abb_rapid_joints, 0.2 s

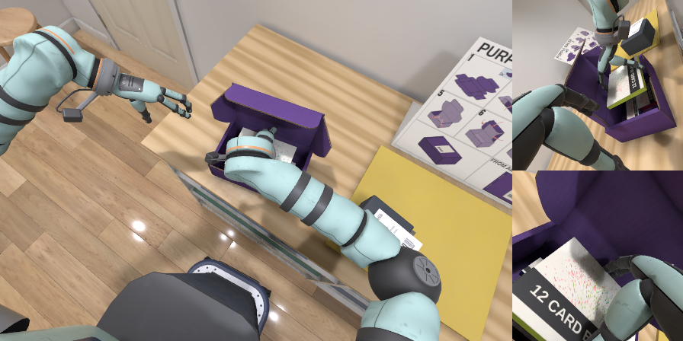R joints 73 23 -64 97 68 -109 113, 508 38 900, 0 0 -100, 100 7 0, 81, tips 13 -20 98, 18 98 98, 3 99 99. L joints 29 62 -4 115 116 -83 0, 461 244 992, 10 -18 -98, -49 85 -21, 81, tips 13 8 104, 18 -85 106, 4 -87 105. Torso joints 237. Base. Camera 269 -61 1440, 34 16 -93, 44 -90 1
T_ROB_R: MoveAbsJ [73.2,23.1,-64.3,97.4,67.7,-109.1,112.9], vmax, fine, tool0;
T_ROB_R: g_MoveTo 80.6;
T_ROB_R: Set_thumb [12.7,-20.2,97.6];
T_ROB_R: Set_index [18.0,98.3,98.3];
T_ROB_R: Set_middle [3.3,98.7,99.4];
T_ROB_L: MoveAbsJ [29.0,61.7,-4.4,114.7,115.9,-83.4,0.2], vmax, fine, tool0;
T_ROB_L: g_MoveTo 80.6;
T_ROB_L: Set_thumb [12.7,7.6,104.1];
T_ROB_L: Set_index [18.0,-84.6,105.7];
T_ROB_L: Set_middle [3.6,-86.8,105.5];
Set_torso [236.8];
Set_base [0.0,0.0,0.0];

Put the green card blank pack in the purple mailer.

T_ROB_R: MoveAbsJ [71.7,21.7,-65.5,92.9,63.1,-103.7,109.3], vmax, fine, tool0;
T_ROB_R: Set_thumb [11.7,-9.1,101.6];
T_ROB_R: Set_index [17.7,84.6,102.8];
T_ROB_R: Set_middle [3.2,93.2,100.6];
T_ROB_L: Set_thumb [13.2,7.6,104.3];
T_ROB_L: Set_index [18.0,-86.5,105.0];
T_ROB_L: Set_middle [2.8,-87.3,105.3];
